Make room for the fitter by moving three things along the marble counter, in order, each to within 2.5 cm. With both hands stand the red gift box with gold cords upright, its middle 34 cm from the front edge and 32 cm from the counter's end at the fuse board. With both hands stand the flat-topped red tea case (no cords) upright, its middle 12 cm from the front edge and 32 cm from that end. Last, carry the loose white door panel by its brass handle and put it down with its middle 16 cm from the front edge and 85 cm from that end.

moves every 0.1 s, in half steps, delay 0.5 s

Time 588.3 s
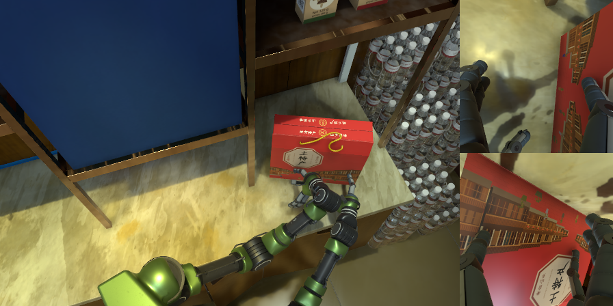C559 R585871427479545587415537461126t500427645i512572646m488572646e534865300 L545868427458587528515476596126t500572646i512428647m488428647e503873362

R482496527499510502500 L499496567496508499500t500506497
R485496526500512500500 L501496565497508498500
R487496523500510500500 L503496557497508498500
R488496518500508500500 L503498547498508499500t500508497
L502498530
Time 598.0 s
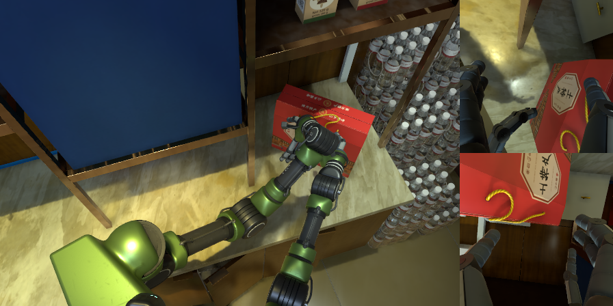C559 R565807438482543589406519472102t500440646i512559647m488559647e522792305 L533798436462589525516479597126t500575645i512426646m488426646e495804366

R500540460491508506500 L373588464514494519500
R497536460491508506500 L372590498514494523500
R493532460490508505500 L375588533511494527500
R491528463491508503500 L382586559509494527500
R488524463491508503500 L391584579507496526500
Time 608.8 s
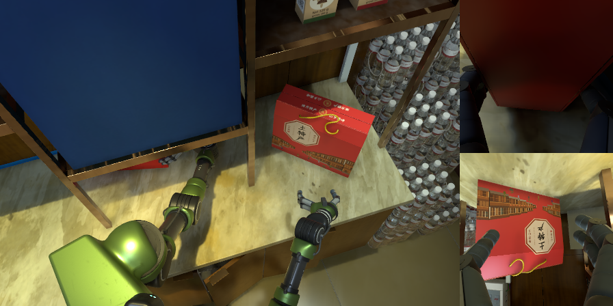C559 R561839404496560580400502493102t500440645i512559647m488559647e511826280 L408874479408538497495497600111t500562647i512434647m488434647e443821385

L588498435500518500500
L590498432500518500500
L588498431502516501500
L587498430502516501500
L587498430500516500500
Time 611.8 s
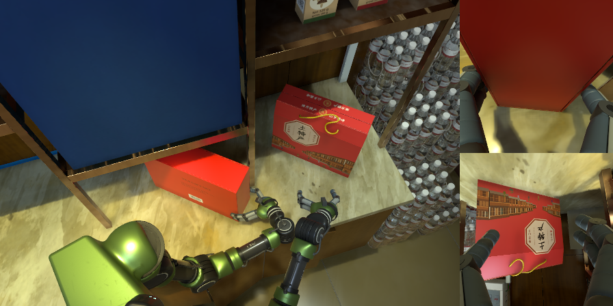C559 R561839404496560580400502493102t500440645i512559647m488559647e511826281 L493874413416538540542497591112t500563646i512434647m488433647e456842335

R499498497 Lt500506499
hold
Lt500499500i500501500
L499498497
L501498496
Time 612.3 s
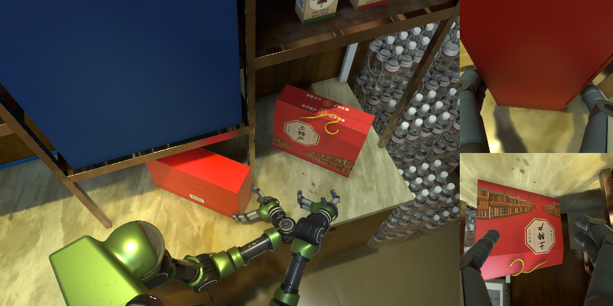C559 R561839403496560580400502493102t500440645i512559647m488559647e511826281 L493874413416538540542497591126t500572647i512427647m488427647e456841335

hold
L503498495
L514498490
L526498486
L536498481
L540498479
L538498479
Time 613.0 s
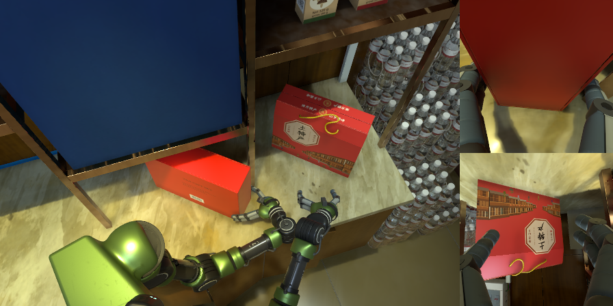C559 R561839404496560580400502493102t500440645i512559647m488559647e511826281 L493874413416538540542497591126t500575646i512426647m488426647e456841335

L528498483
L518496488
hold
hold
hold
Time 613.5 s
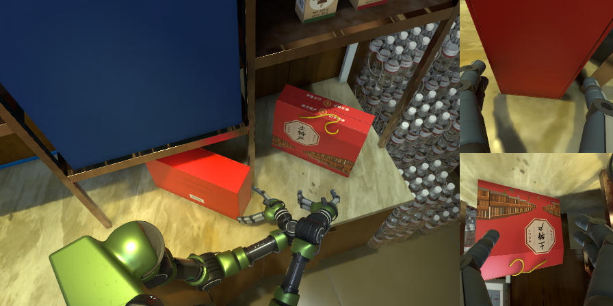C559 R561839403496560580400502493102t500440645i512559647m488559647e511826281 L499874410416538540542497591126t500575646i512426647m488426647e460840336

R496494495t500499500i500502500m500502500 L501502479496500495500t500496500i500504500m500504500
R491490492500498500500 L503504459493498488500t500488500i500512500m500512500
R484484487t500499500 L502508432488496482500i500512500
R479480484498496499500 L497510410484494477500t500490499i500511499m500510499
R471476479497496501500 L488512387478490471500t500499500i500501500m500501500
R463474476497494501500 L473512373473484465500t500488501i500509501m500509501
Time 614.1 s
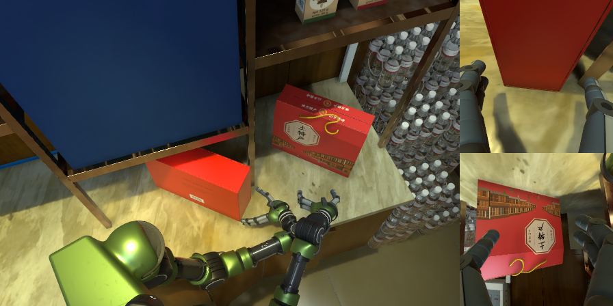C559 R561839403496560580400502493102t500440645i512559647m488559647e511826281 L502874409416538540542497591126t500575646i512426647m488426647e463839336

R452474471497494501500 L451508370468476462500t500498500i500502500m500501500
R443476470498494499500 L427504378462468459500t500488501i500510501m500509501
R433480471498494499500 L403498408461460458500t500502499i500498499m500499499
R430482471500494500500 L382490439461454458500t500495500i500504500m500504500
R427488473500494500500 L368484478464450460500t500505499i500496499m500497499
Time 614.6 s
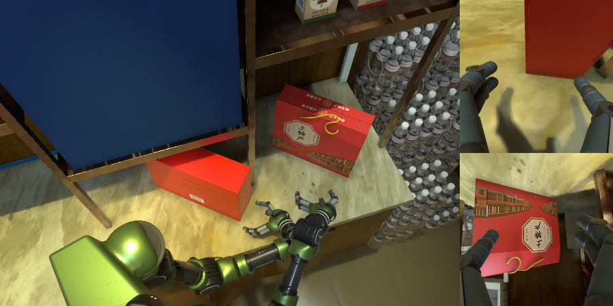C559 R558836401494561579400502491104t500439645i512560647m488560647e509827279 L502877393422554532538501592105t500562646i512440647m488439647e456842330

R427492476500494500500 L359478508469448460500
R427498476500494500500 L356474530474446459500
R428498479500494500500 L357470543479446460500
R430500478501494498500 L363470552485446461500
R434500481 L370472560488448463500
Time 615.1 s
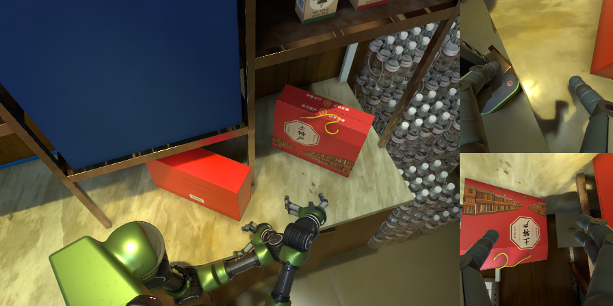C559 R547832396492562578401503487104t500439645i512560647m488560647e505831275 L488878373436577502520514597092t500555646i512446647m488445647e440846325

R435504482500496500500 L372474567491450466500
R438502486502496501500 L371476573494454465500
R437502487502494501500 L368478581499456466500
R439502487 L364480583503458466500
R441502488501496498500 L362480587505462467500
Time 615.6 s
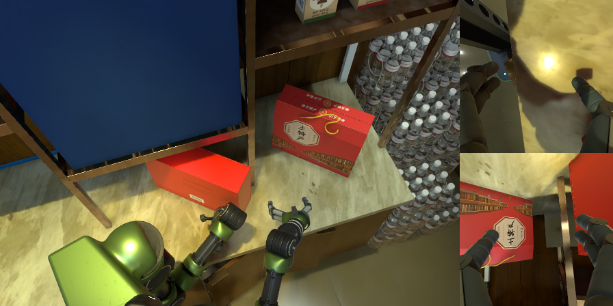C559 R531832391489561578401503483104t500439645i512560647m488560647e498835269 L458873379471589465488533594098t500558646i512443647m488443647e427846317

R442504491 L362480587506466468500
R442502493500496500500 L363480589509470468500
R443502496500496500500 L367478590510472466500
R441502499 L372474593512476463500
R438504503502498501500 L378466595515480459500
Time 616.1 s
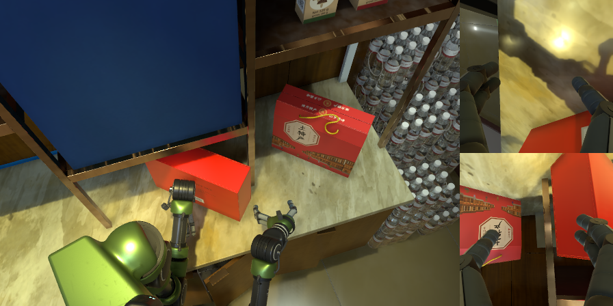C559 R519832389486561578402503481104t500439645i512560647m488560647e495837266 L436869392504590458470542586098t500558646i512443647m488443647e430846323

R437504509502498501500 L391456601521484454500
R435504515 L407448602526490450500
R437502519 L436442594530496448500
R445500522 L464440581531500449500
R452500521 L491444566531504456500
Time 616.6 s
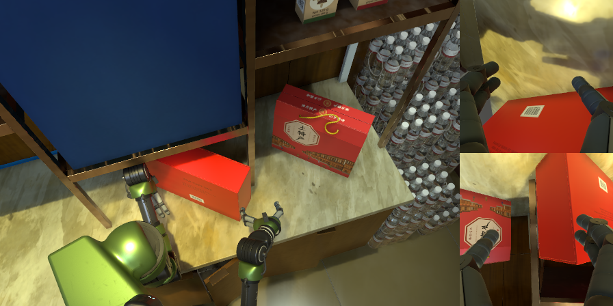C559 R508833388485561578402504479104t500439645i512560647m488560647e491839264 L410865411535587466462546580098t500558646i512443647m488443647e423844342

R462500521 L506450549530506462500
R470498516503500499500 L513460535525506469500
R478500512 L515470524521504475500
L510480514513502484500
R492498502
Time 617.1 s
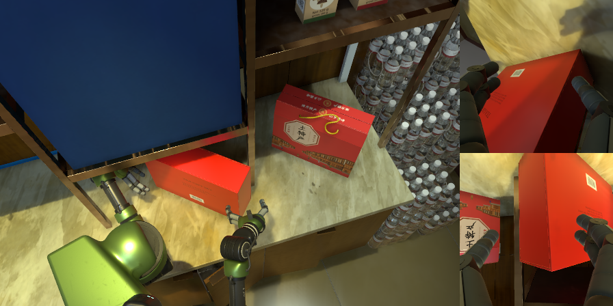C559 R495834392484560578403503478104t500439645i512560647m488560647e487838266 L393855432565574482473544586098t500558646i512443647m488443647e406835358

hold
hold
hold
hold
hold
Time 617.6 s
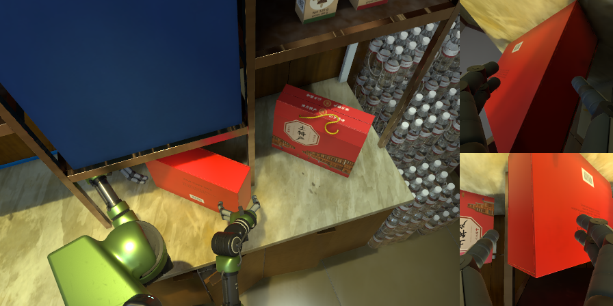C559 R489834396484560579403504478104t500439645i512560647m488560647e485836269 L396847440579560491485533593098t500558646i512443647m488443647e402833361

hold
L502500497
hold
hold
L499498497
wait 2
R493500503 L507486504505500492500
R486500507 L515474510510502485500
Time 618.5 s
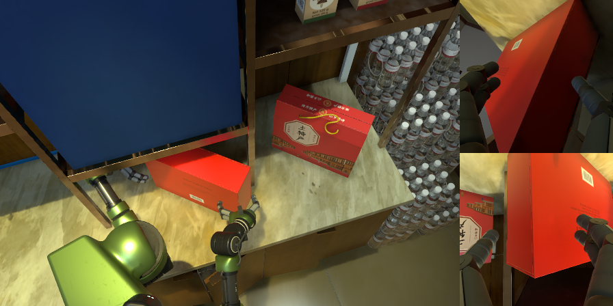C559 R489834396484560579403504478104t500439645i512560647m488560647e485836269 L396847440580560491485533593098t500558646i512443647m488443647e402833361

R477500514501500498500 L525460516516502475500
R472500517 L530454520520500470500
R472502517501500498500 L528458519524502470500
R474502514501500498500 L525466514524504475500
R475500512 L522478507521504483500
R473500511501500498500 L522488500517504489500
R473498511 L525496490
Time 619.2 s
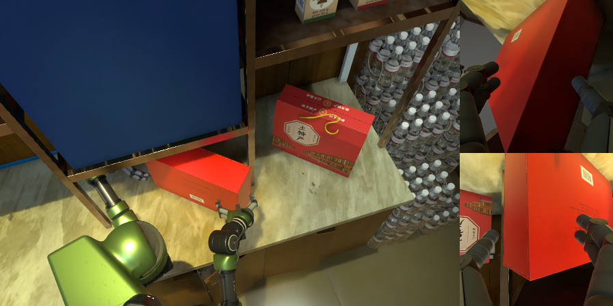C559 R486835398485560579403504478104t500439645i512560647m488560647e483836270 L400842443586551495490528596098t500558646i512443647m488443647e402833361

R472500510 L529498485
R471498512 L530498484
R469496511 L530498484
R475496510t500506502 L526498486t500494501
Rt500511503 L519498489t500490502
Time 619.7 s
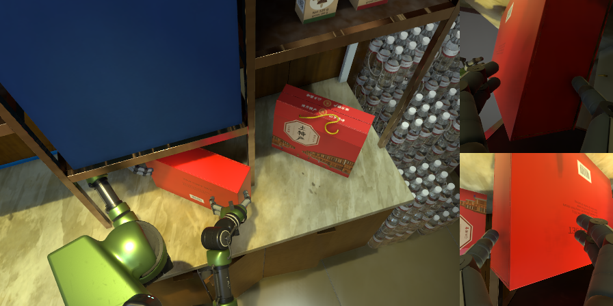C559 R481835401485559579403505478104t500439645i512560647m488560647e482834273 L404838445591541498495516598098t500558646i512443647m488443647e402833361

R485494505t500515504 Lt500486503
Rt500519505 L513498492t500483504
R488492504t500521505 Lt500480504
Rt500523505 L513496492t500478504
R486492503t500525505 Lt500476505
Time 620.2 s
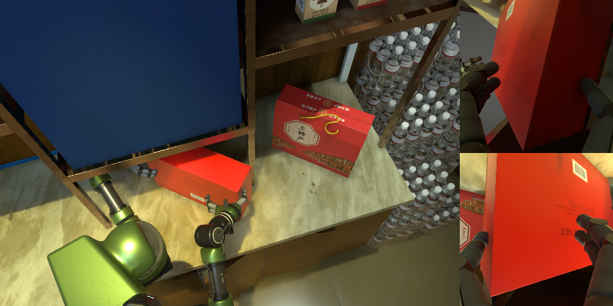C559 R477835403488560579402505480117t500427642i512560647m488560647e479833275 L408838444591541501492515599109t500570642i512443647m488443647e406836357

Rt500527505 Lt500474505
R484492502t500528505 Lt500473504
Rt500530505 L512494489t500472504
Rt500531505 Lt500471504
R481490504t500531504 L515494488t500470503
Rt500532504 Lt500470503
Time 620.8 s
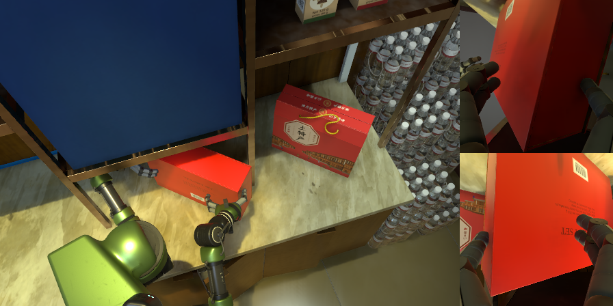C559 R478835403488560579402505481114t500429643i512560647m488560647e479833275 L408838444591541502491515598108t500568643i512443647m488443647e406836357

Rt500533503 Lt500469503
Rt500534503 Lt500469503
Rt500534503 Lt500468502
R478492505t500535503 Lt500468502
Rt500535503
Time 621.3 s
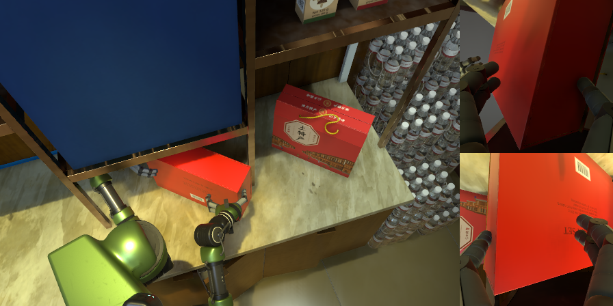C559 R478835403489560579402505482111t500432644i512560647m488560647e479833275 L407837444591542503490516598104t500564644i512443647m488443647e406836357

Lt500468502
R477490506 L520492487t500467501
R477486506t500534502 L520488487
R477478506 L520480487
R476470508 L520474487
R476464508t500534502 L520470487
R474462507 L520468487
R474462507t500535502 L520468487
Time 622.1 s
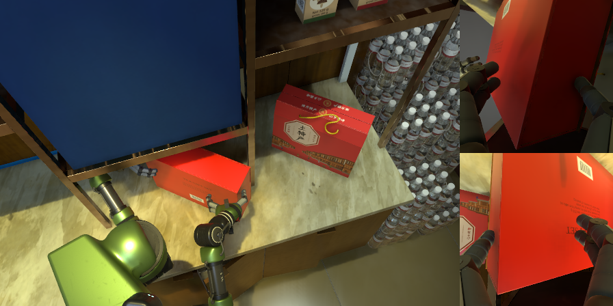C559 R479835403490560579402506483107t500436645i512560647m488560647e479833275 L407837444591542504489516598100t500560645i512443647m488443647e406836356

R474466507 L522474488
R477474506 L523482486
Rt500535501 L523488486
hold
hold
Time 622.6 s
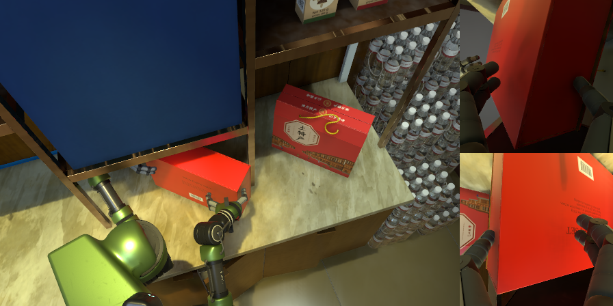C559 R479831403490561579402505483107t500436645i512560647m488560647e479832276 L407833444591542504489516598099t500560645i512443647m488443647e405836357

hold
R479490489503490499500 L533496476503518495500
R488490468503494499500 L547496464503522495500
R505490441504498501500 L568496447505526496500t500469501
R523488424506500499500t500533502 L588496431505528496500
R549490417 L609496414505526496500
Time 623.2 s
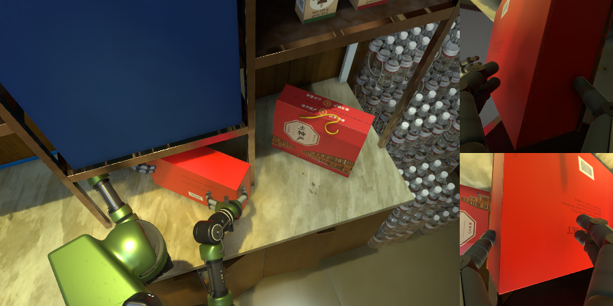C559 R479829402490560579401505484106t500437645i512560647m488560647e479831277 L407831444591542504489516598100t500560645i512443647m488443647e405835358

R571490417t500532502 L625498405507522497500
R592490429504486501500 L634498401507514497500
R603492441504482501500 L638498402506510499500t500470502
R612492454504478501500 L640496403506506499500
R616492461504476501500 L641496408506506499500
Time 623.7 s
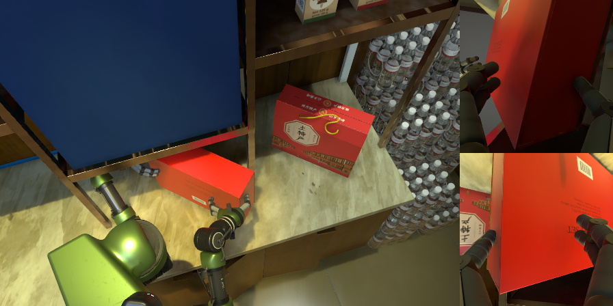C559 R483829394494560580401505489106t500438645i512560647m488560647e480835271 L413831439591542500494515599100t500560645i512443647m488443647e408837355

R618490465504476501500 L643494412506506499500
R619490468506476499500 L646494419504506501500
R620490471506478499500 L649494423503506502500
R621490476506478499500 L651494427503506502500t500468501
R622488485506478499500 L650494431503504502500
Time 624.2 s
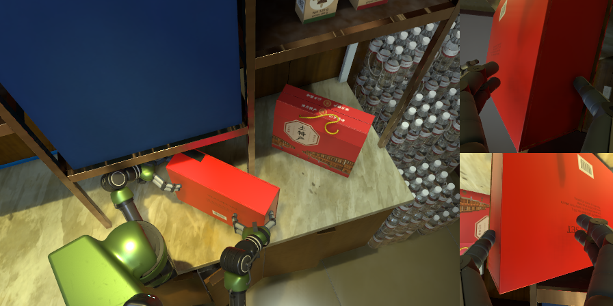C559 R508829378492560580401504488106t500437645i512560647m488560647e490842256 L438831422590543502493511599100t500561645i512443647m488443647e425845333

R623490495504476501500 L650494436503504502500
R623490506504472501500 L645492439503500502500
R618490520506470499500 L639492445505496503500
R608490532506468499500 L628492450505494503500
R597492542506466499500 L618492455505492503500
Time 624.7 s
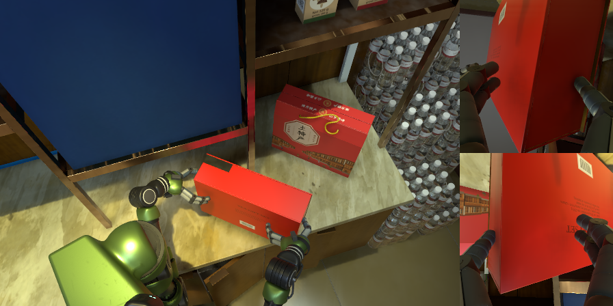C559 R533829370486559580402503481106t500437645i512560647m488560647e497842254 L461832411589546507487510599101t500561645i512443646m488443647e432846316

R585490549504464501500 L609490461503490502500t500468501
R579490554503464499500 L605490468503490502500
R577490562504464498500 L605488475503490502500
R575492568506466499500 L607488479505490503500
R572492569506468499500 L610488486505490503500
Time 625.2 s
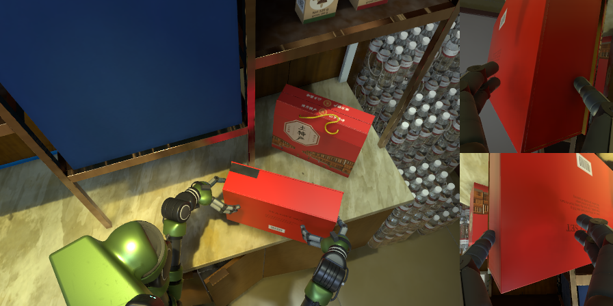C559 R564828371476558578405503469107t500437645i512560647m488560647e515835262 L487832401584551517475509596100t500560645i512443646m488443647e424844301

R570492565504472501500 L611488494505494503500
R568492554504484501500 L617488515506504506500
R565494540503496499500 L621488534505516508500
R551494521504512498500 L617488555506530509500
R531496508504522498500 L607488570506540509500
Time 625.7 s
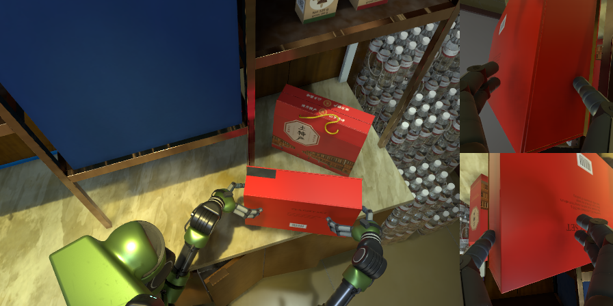C559 R585828381463557573412503453106t500437645i512560647m488560647e534819274 L504833398577555531459507591099t500559645i512443646m488443647e419845310

R514496504504530498500 L597486582509548508500
R503496509504532498500 L592486589510548507500t500471501
R501492524504528498500 L588486591511544505500
R501494539504522498500 L586488587511538502500
R502492549504514498500 L579488576511532502500
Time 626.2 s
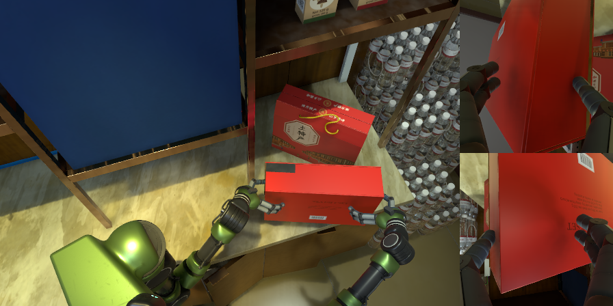C559 R603828389463557574412503453106t500437645i512560647m488560647e544804280 L521833404573560533456504590098t500558645i512443646m488443647e432846323

R499494552504508498500 L570488560510526499500
R494496546 L556492539
R486504536504496498500 L543500519507516497500t500473501
R480516527 L532510502
R475526520 L524520492
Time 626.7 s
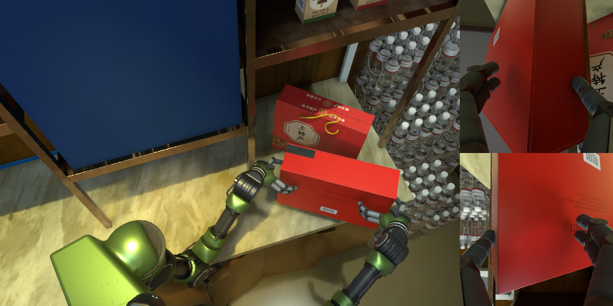C559 R611828390485556581402504479106t500437645i512560647m488560647e541808280 L536833423574564519476499597097t500558646i512443646m488443647e448842341

R473526516 L522522488t500474501
R473522516 L523520486
R471510515
R471502515 L522500485t500475501
hold
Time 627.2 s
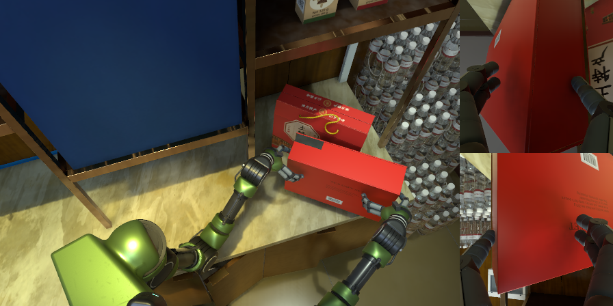C559 R616831396492556583401505487106t500437645i512560647m488560647e542803284 L543836434574565515483497598097t500557646i512443646m488443647e454839349

Lt500476501
hold
hold
R476498511t500529504i500504500m500504500 L516496487t500481502i500496500m500496500
R483498508t500528504 L509496489501512498500t500482502
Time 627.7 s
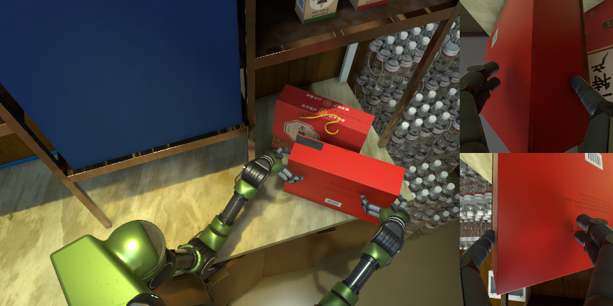C559 R616835396493555583401505488106t500437645i512560647m488560647e542801285 L543840434575565516483495598097t500557646i512443646m488443647e453840348

R490498505i500503500m500503500 L503496492t500482502
R494498501t500527503 L498496496t500483502
R498500499t500524503 L494496498t500484502
R499500497t500521502 L490496501t500486502
R503500495t500517502 L487498501t500488502
R503500492t500513501 L487498501t500492501
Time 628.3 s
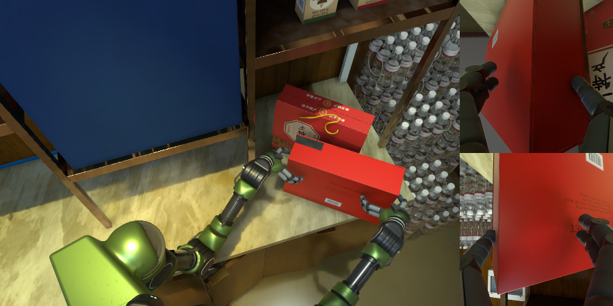C559 R617835396492555583401506487108t500439646i512564647m488564647e543800285 L543840434575564516484495599101t500557646i512440647m488439647e452840348

R500500493t500509501 L490498501t500495501
Rt500504500 Lt500499500
Rt500500499 Lt500502500
R495500497t500497499 Lt500504499
Rt500494499 Lt500506499
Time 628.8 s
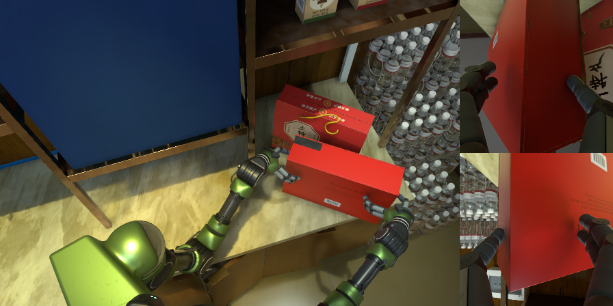C559 R619835396491555583401506485097t500450649i512564647m488564647e546796286 L540840436576564514486495599094t500551648i512439647m488439647e451840348

Rt500492499 Lt500507499
Rt500491499 Lt500507498
Rt500491498 Lt500506499
R497496493t500493498 Lt500504499
R495494492 L499496497
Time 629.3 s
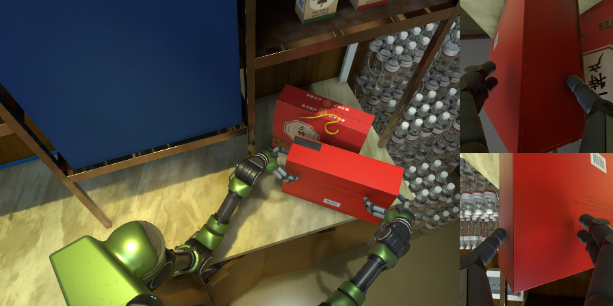C559 R619835396489555583402506483098t500448648i512564647m488564647e546795286 L539840436576564513488495599096t500553648i512439647m488439647e451840348

hold
L499496497
hold
hold
R497498493 L497498491498496499500
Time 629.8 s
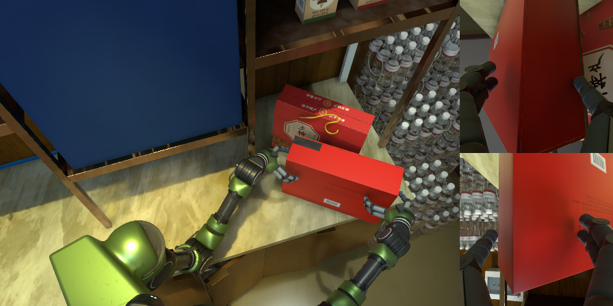C559 R619835396489555583402506483111t500436646i512564647m488564647e546795286 L539840436576564513488495599105t500562646i512439647m488439647e451840348

R498498492 L494498484497490498500
R500500488499500502500 L488500471493482493500
R501500484 L481500459490474489500
R504502479498500503500 L467502445485466483500
R505504477497500505500 L450504438481458478500t500497500i500504500m500504500
R508504474497500505500 L428506438476450470500t500489500i500512500m500511500
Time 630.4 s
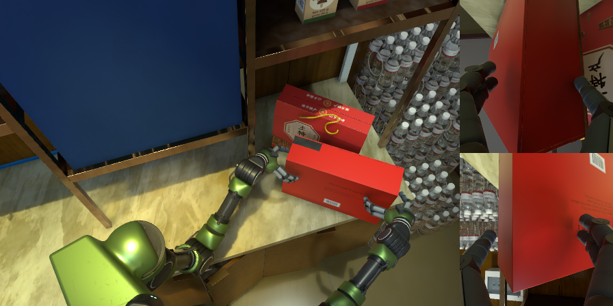C559 R619835395489555583402506483112t500435645i512564647m488564647e546796285 L539840435576564514486496599105t500562646i512439647m488439647e451840348

R506506473497500505500 L410508444474446466500t500489500i500512500m500511500
R506506473495500504500 L393510456474444464500t500489500i500512500m500511500
R506506473495500504500 L381510470475444462500t500489500i500512500m500511500
R508506474497500505500 L376512488477442461500t500489500i500512500m500512500
R508506474497500505500 L376510503477442461500t500489500i500512500m500512500
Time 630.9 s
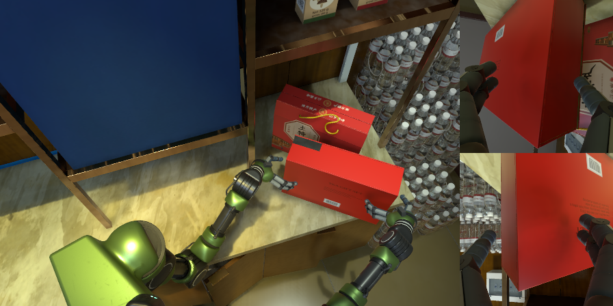C559 R621836393488556582401503483112t500435645i512564647m488564647e547797284 L534840427578558524466507594102t500560646i512441647m488441647e445843339

R508506474497500505500 L381510520477442461500t500488500i500512500m500512500
R508506474497500505500 L389508535477442461500t500488500i500512500m500512500
R508508474497500505500 L398508553479442460500t500488500i500512500m500512500
R508506474497500505500 L407508568480440461500t500494500i500503500m500505500
R508506474 L419510588481440459500t500492498i500506499m500506499
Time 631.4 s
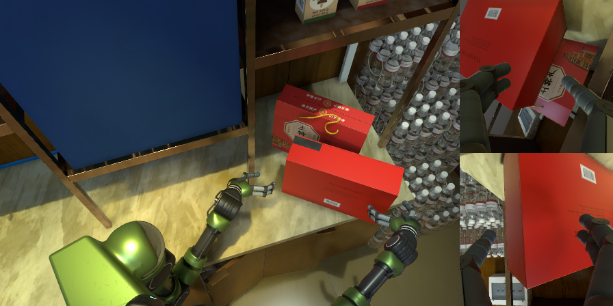C559 R623838387486558580401499483112t500435645i512564647m488564647e549797282 L509842421576542549436537567062t500541646i512462647m488461647e428846319

R506506476495500504500 L429508604483440460500t500496500i500503500m500504500
R506506476 L443508620484442459500t500494498i500505499m500505499
R505504474497498505500 L453508634487442458500t500485495i500511497m500512497
R505504474 L466506643489444459500t500497499i500502499m500503499
R505504474498500503500 L475502648489446459500t500491497i500507498m500508498
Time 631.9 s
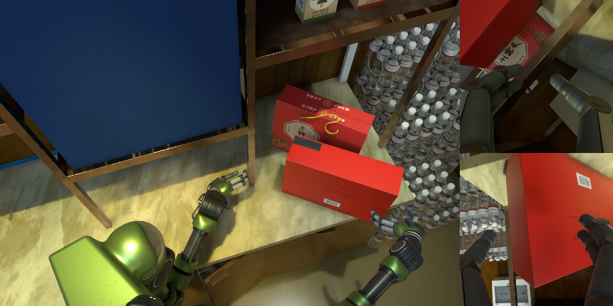C559 R624840382484559579402495483112t500435645i512564647m488564647e550798280 L488844433562531572430564532035t500527646i512474647m488474647e427846316

R505504474498500503500 L481498650490448460500t500507503i500496502m500496502
R505504477497500505500 L485494650493448460500
R505504477497500505500 L490492651496448459500
R504504476 L494490651497446460500
R505504474498500503500 L497488646499448461500
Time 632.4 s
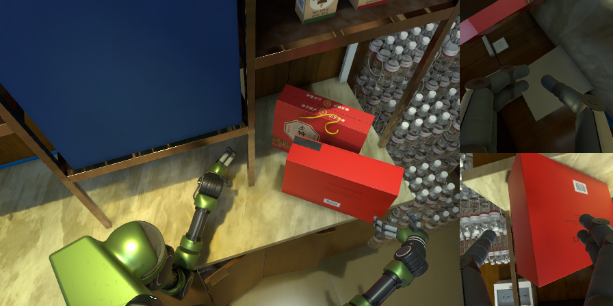C559 R626842378482560578402492483112t500435645i512564647m488564647e551799278 L478846460537524590447585499016t500516643i512482645m488483645e436845335

R505504474498500503500 L498486638501450462500
R504502476498500503500 L502486618503454466500
R501502479498500503500 L502486599503460471500
R501502484 L503486576504470476500
R500500486499500502500 L502488559503476481500
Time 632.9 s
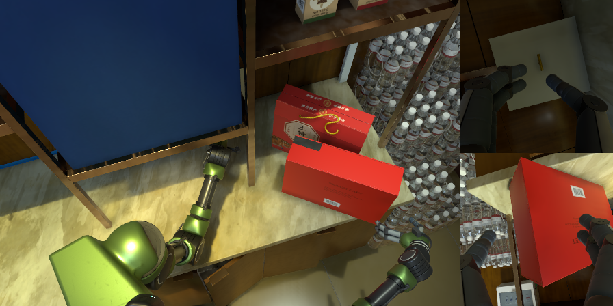C559 R627843374480562576402489483112t500435645i512564647m488564647e552799276 L476845492508520598477596482025t500522645i512479646m488479647e445836362

L501490534
hold
hold
R498498496 L499496497
hold
